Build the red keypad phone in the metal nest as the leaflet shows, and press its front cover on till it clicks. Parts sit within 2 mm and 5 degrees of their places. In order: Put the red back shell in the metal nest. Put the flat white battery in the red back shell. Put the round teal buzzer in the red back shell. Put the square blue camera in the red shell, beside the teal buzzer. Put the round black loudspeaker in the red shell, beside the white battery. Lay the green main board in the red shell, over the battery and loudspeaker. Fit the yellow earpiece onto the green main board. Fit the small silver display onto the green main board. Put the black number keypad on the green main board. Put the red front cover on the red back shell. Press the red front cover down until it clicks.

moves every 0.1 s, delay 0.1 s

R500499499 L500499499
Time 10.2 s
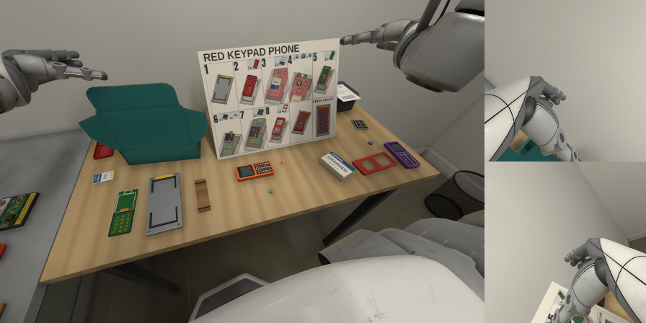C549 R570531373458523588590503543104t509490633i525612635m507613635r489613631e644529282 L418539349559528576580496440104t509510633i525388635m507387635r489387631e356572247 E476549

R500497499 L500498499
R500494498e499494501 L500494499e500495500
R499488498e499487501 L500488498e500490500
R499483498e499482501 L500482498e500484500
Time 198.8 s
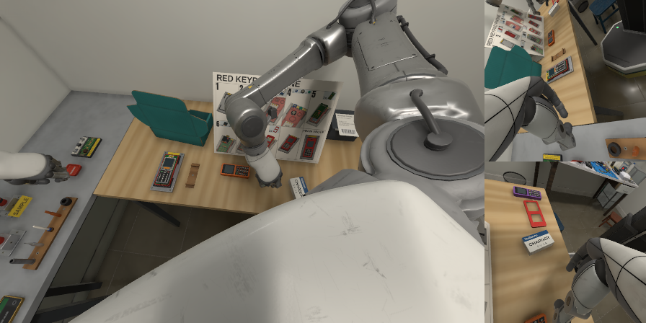C560 R520631314491597523557524422036t513515627i516587628m507547580r489543571e572547363 L365620302470594516409477467002t517463622i519436624m507453581r489457571e349539206 E471560

R563500495492520499500
R563501495492521498500
R563502495492520498500
R562503494493520498500
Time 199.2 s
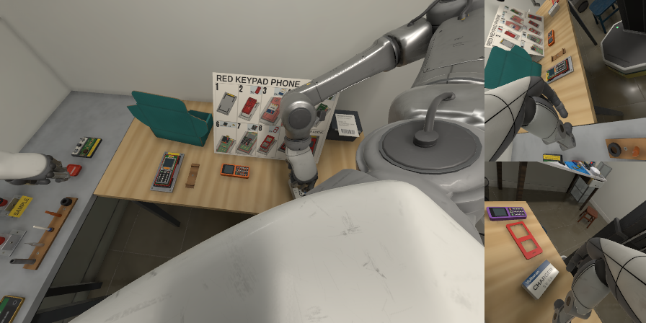C560 R546632312497599514533514407036t513515627i516587628m507547580r489543571e606537346 L365620302470594516409477467002t517463622i519436624m507453581r489457571e349539206 E471560

R560505492494519498500
R555511487495517498500
R549518485495513499500
R538523487496509500500
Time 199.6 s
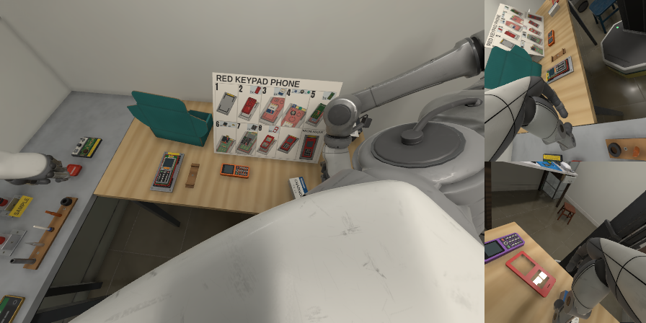C560 R571635309501600505507505400036t513515627i516587628m507547580r489543571e624526324 L364620303470594516409477467002t517463622i519436624m507453581r489457571e349540206 E471560

R527525490498506501500
R517522492499504501500
R510517495500502501500
R505509497
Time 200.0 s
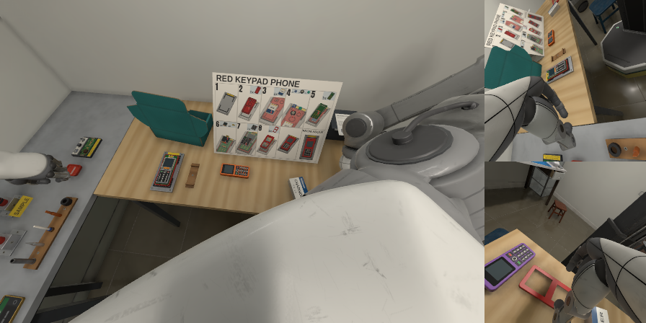C560 R584645304501600500496500400036t513515627i516587628m507547580r489543571e627526320 L364620303470594516409477467002t517463622i519436624m507453581r489457571e349540206 E471560

hold
R500499499500500500500
hold
hold
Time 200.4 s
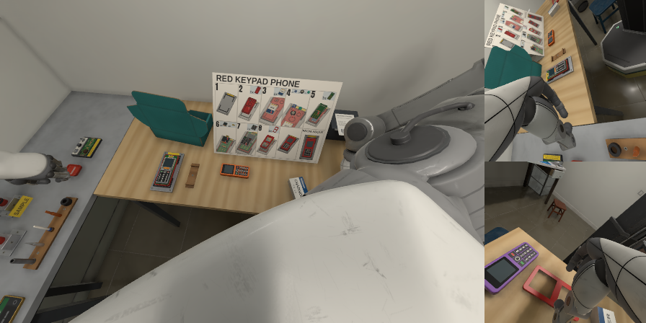C560 R585648304500600500496500400036t513515627i516587628m507547580r489543571e627527321 L364620303470594516409477467002t517463622i519436624m507453581r489457571e349540206 E471560

R499503499
R499507499
R499511499
R499513499
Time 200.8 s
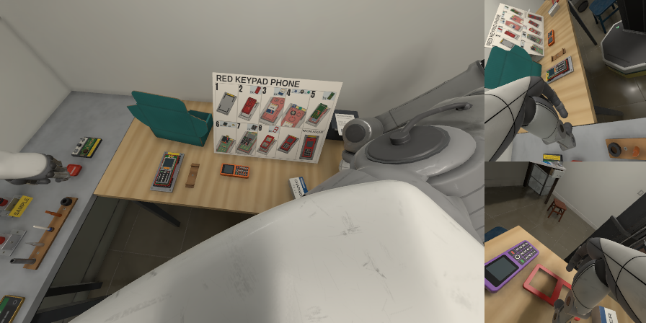C560 R585650304500600500496500400036t513515627i516587628m507547580r489543571e627528322 L364620303470594516409477467002t517463622i519436624m507453581r489457571e349540206 E471560

R500514499
R500513499
R500510499
R500507499
